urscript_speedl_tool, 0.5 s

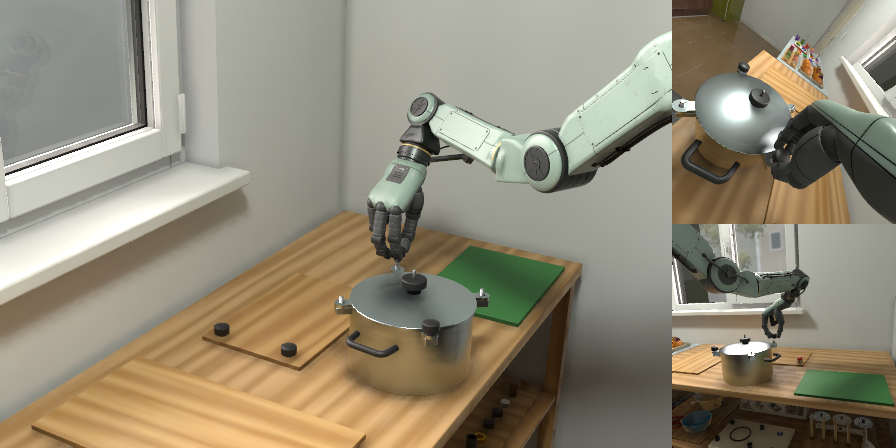R 134 705 1640, 1 100 0, -61 0 -79, 21, tips 19 34 148, 31 72 150, 8 75 149, -14 52 68. Base. Camera 1662, 1 37 93, 100 -2 0

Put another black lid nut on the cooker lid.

speedl(in_tool([0.001, 0.002, 0.012, 0.00, 0.00, 0.00]), a=5)
rq_move(241)
set_thumb([0.002, 0.000, 0.000])
set_index([0.000, 0.000, 0.000])
set_middle([0.000, 0.000, 0.000])
set_ring([0.000, 0.000, 0.000])
set_base([0.000, 0.000, 0.000])
